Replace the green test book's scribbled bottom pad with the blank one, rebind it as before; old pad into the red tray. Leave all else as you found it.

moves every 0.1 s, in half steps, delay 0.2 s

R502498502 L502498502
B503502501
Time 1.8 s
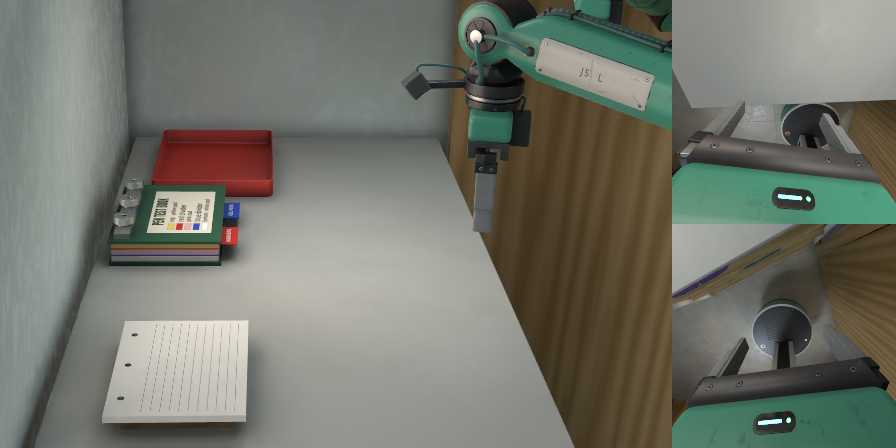C522 R598610663500600500517500599110e649591733 L548622559500600500517500598110e624577506

B510508504
B520516507
B530525510
B538531513
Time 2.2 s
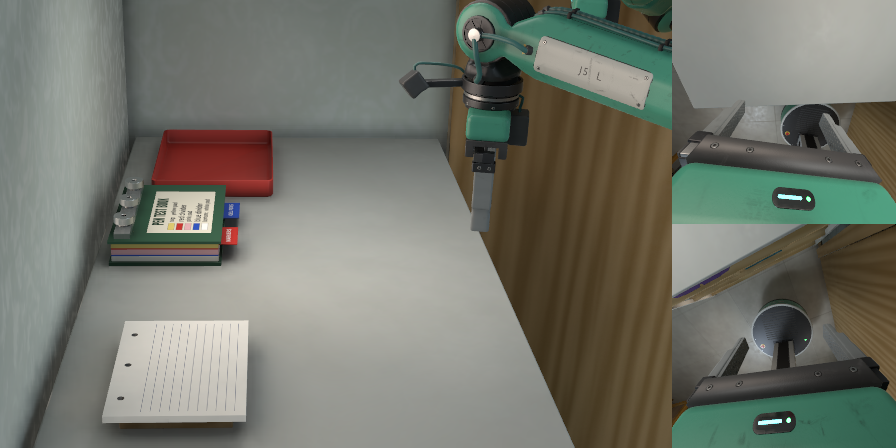C522 R596610662500600499516501599110e646591732 L546621557500600500517500599110e623578505

R496500492 B543536516
B547539517
L506496498 B547539517
B547539517
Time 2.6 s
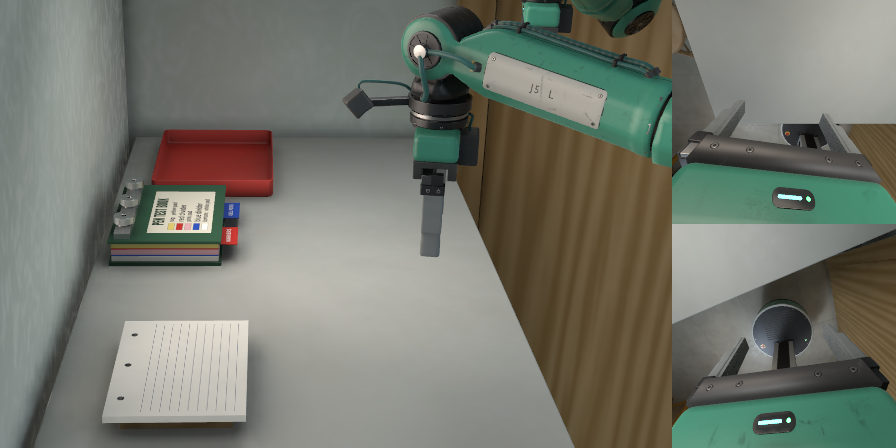C522 R574610645501600500512500599110e624590719 L528622538500600500512500599110e609578493

B544536517
B539531514
B532526511
B523519508
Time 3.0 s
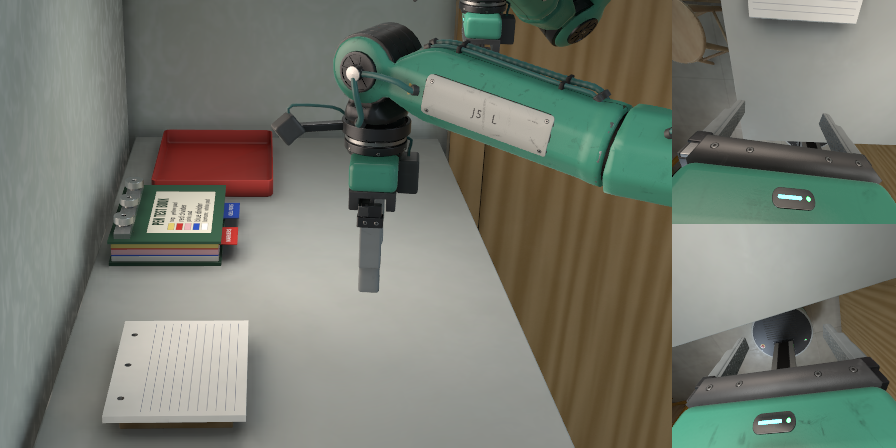C522 R553610628501600500507500600110e597591702 L513622519500600500508500600110e594577474

B513511505
hold
hold
hold
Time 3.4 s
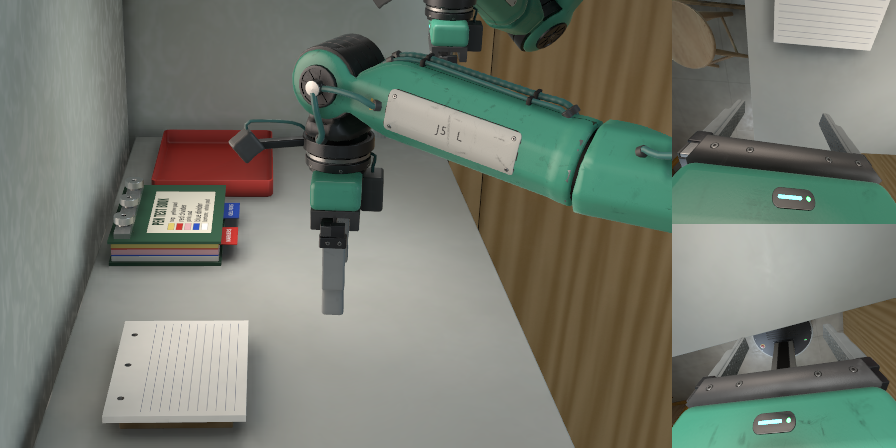C522 R541610617501600500505500600110e583591693 L503622507500600500505500600110e586577465

hold
hold
hold
hold
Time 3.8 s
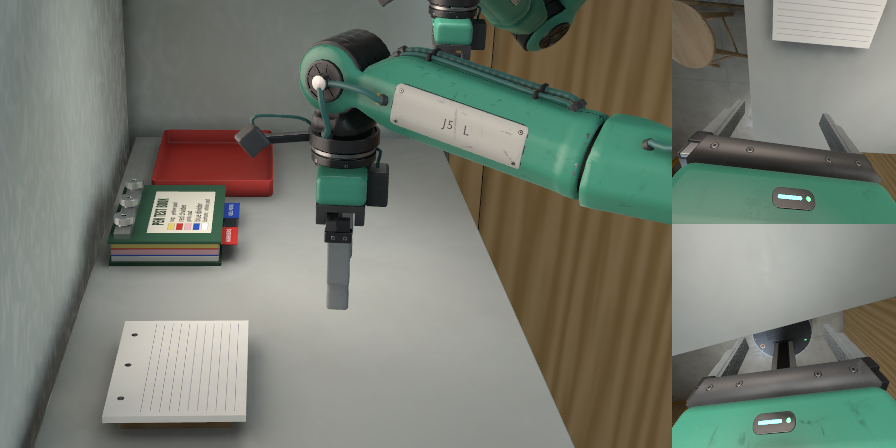C522 R542610618500600500505500600110e583591693 L504622508500600500505500600110e586577465

hold
hold
hold
R500502502 L502502502
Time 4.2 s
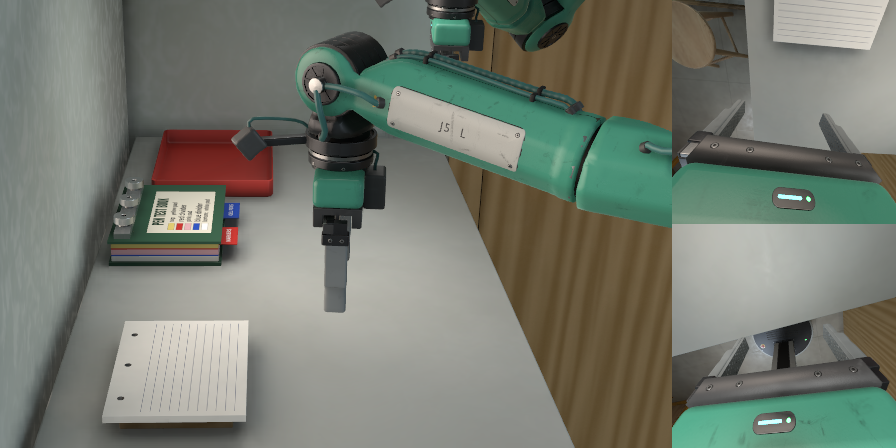C522 R542610617501600500505500600110e583591692 L504622507500600500505500600110e586577465

R502514500e498514500 L502512502e496516502
R502530500e498532498 L502528500e496532502
R502542502e500542500 L502542500e496542502
R502546502e500542500 L502546502e498544504
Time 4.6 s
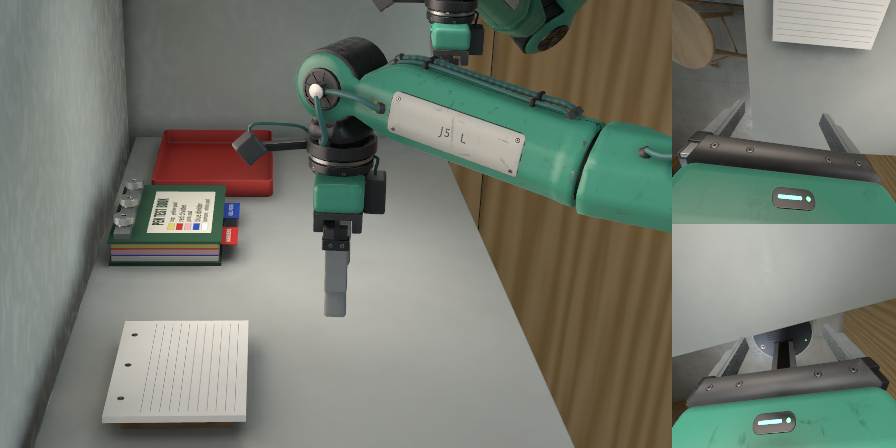C522 R542613617501600500505500600110e583592693 L504624507500600500505500600110e586579465

R502546502e500542500 L502544502e498544504
R502534502e496540498 L502534502e496540502
R504518502e494530498 L502518500e496530500
hold
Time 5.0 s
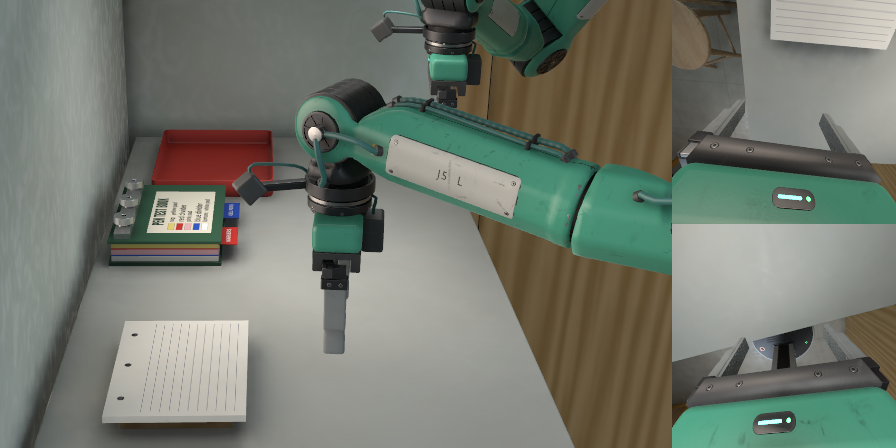C522 R541623617501600500505500600110e584601693 L504635507500600500505500600110e586588465

hold
hold
R502502502
hold
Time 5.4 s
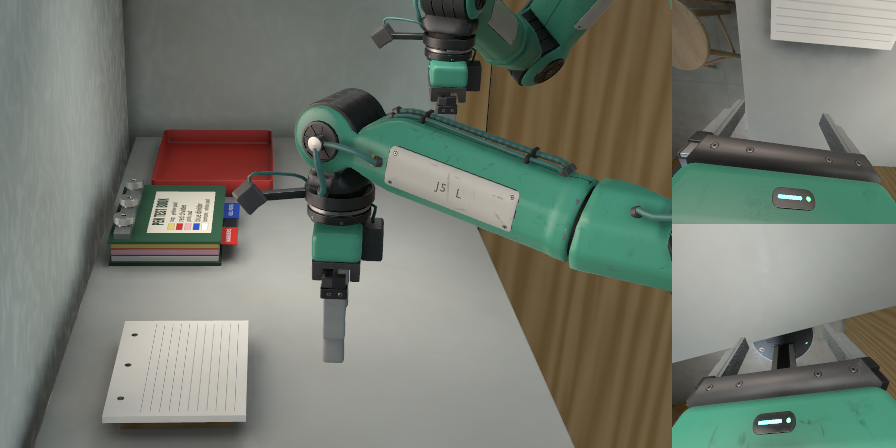C522 R542624617500600500505500600110e583605692 L504636507500600500505500600110e586592465

R486500504500500502470e486486510
R462502507500498506500e463464525
R432506512500498508500e443442538
R405510517500498512500e435430538
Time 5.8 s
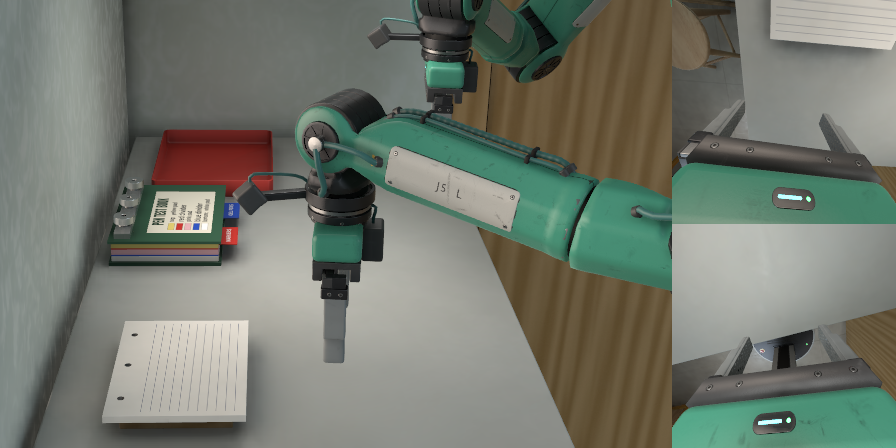C522 R539624617499600500504500600087e582604693 L504636507500600500505500600110e586592465

R391510521500496514500e447444522
R387508521500496516500e462466503
R387508521500496516500e470478491
R385510521500496516500e470480485
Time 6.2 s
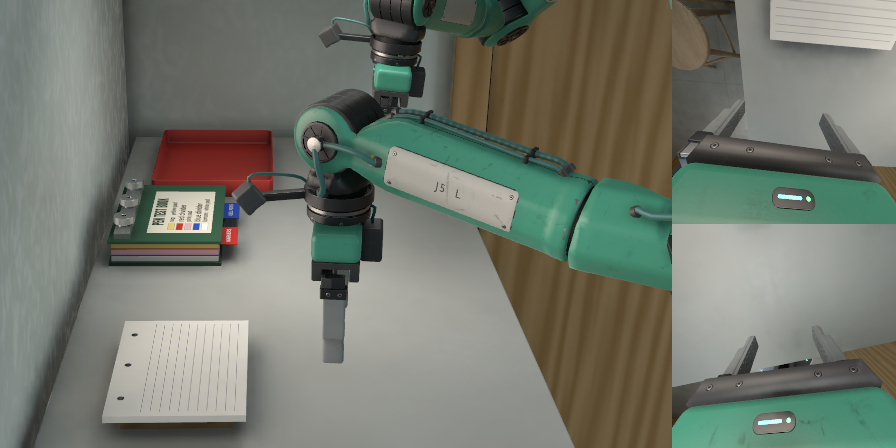C522 R518627621491600500502500600080e570591700 L504636507500600500505500600110e586592465

R385510519500496516500e469480481
R383510518500496516500e471490473
R385510521500496516500e473494467
R385510519500494516500
